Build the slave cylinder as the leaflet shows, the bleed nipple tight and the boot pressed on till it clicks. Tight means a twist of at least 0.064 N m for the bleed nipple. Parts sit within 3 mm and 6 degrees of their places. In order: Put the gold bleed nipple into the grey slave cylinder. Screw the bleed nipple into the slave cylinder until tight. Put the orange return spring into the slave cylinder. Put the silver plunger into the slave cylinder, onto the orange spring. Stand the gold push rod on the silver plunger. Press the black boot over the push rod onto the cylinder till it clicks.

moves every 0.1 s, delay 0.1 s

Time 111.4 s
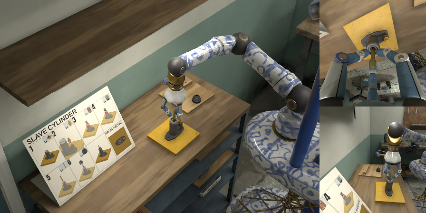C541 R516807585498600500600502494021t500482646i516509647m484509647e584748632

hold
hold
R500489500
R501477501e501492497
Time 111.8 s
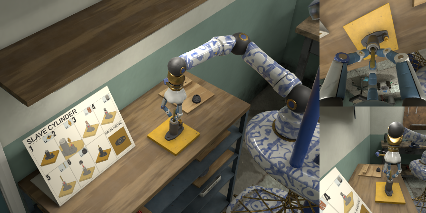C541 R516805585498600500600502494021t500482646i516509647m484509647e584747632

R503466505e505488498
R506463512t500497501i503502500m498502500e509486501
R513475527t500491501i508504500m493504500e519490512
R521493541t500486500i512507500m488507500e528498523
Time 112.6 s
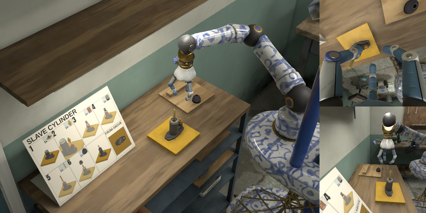C541 R527795608499600500600501494052t500466647i530517647m471517647e600744643

R524515548e533512520
R524517547
R523522546
R522526543
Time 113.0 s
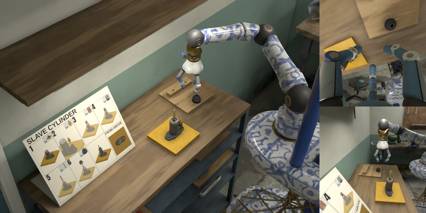C541 R537802628499600500600501494054t500465647i531517647m470518647e614748652

R518532537501500499500e522518511
R515536529e518522510
R509532518
R505524508
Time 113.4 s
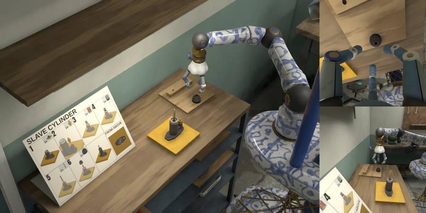C541 R544815642500600500600500494054t500465647i531518647m470518647e624756657

R501513502
hold
R500500500
hold
R500501500
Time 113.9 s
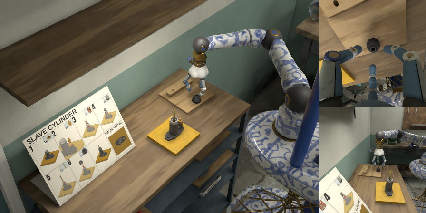C541 R544820643500600500600500494054t500465647i531518647m470518647e625759658

R501509500
R501518500
R501525500
R500526499
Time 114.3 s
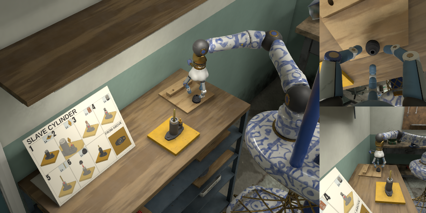C541 R545827644500600500600500494054t500465647i531518647m470518647e625762658

R500522500e500514502
R501515500
R501508500
hold
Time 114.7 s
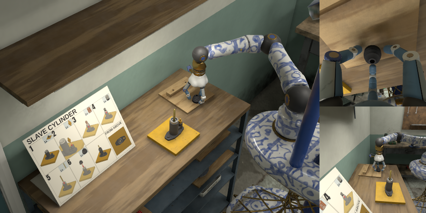C541 R545834643500600500600500494054t500465647i531518647m470518647e625766659

hold
Rt500504500i497498500m503498500
Rt500506500i495497500m504497500
Rt500506500i495497500m504497500
Rt500506500i495497500m505497500
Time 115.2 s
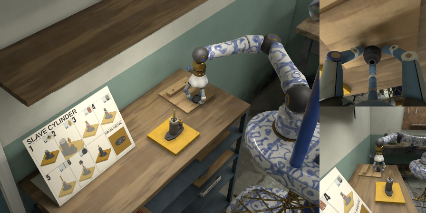C541 R545834643500600500600500494044t500471647i527515647m473515647e625766659

Rt500506500i495497500m505498500
Rt500506500i495497500m505498500
Rt500501500i499499500m501500500
Rt500506497i492495496m508495496
hold
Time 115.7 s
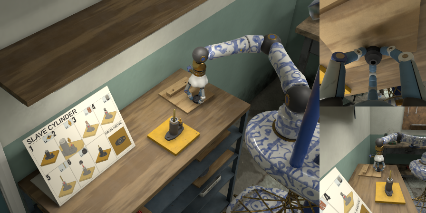C541 R545833643500600500600500494037t500475647i524514648m476514647e625766659

Rt500507497i491495496m508495497
Rt500507498i491496497
hold
hold
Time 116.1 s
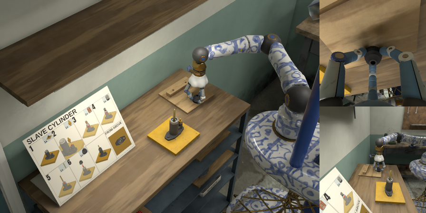C541 R545834643500600500600500494034t500476646i522513646m477513646e625766659

R500490500i492495497
R499477500
R499463498
R498453496e498479496
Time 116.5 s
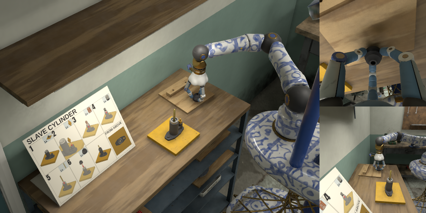C541 R545827643500600500600500494034t500476647i522513646m477513646e625761658

R496448493e495477494
R494448489e492475492
R492450484e488475490
R489452478
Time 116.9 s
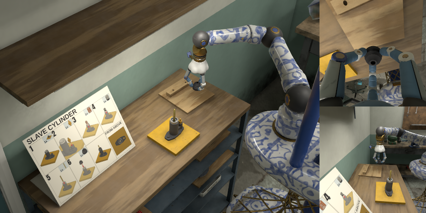C541 R543806640500600501600500493034t500476647i522513646m477513646e622751655

R485458471
R482465465
R479474460499500500500
R476482456e467490483
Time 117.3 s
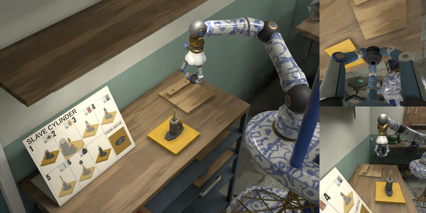C541 R537790627500600501600500493034t500476647i522513646m477513646e613741648

R475491453e465495482
R475497452e465496480
R476500452500500500500e466497478
R476502452e466498476
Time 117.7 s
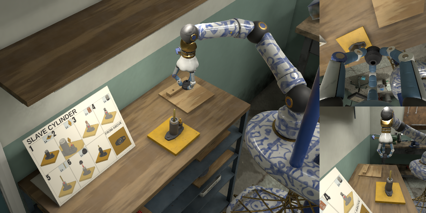C541 R527786607500600500600500493034t500476647i522513646m477513646e598739640

R476505453e467500475
R478507457e470502476
R484510469
R491511481
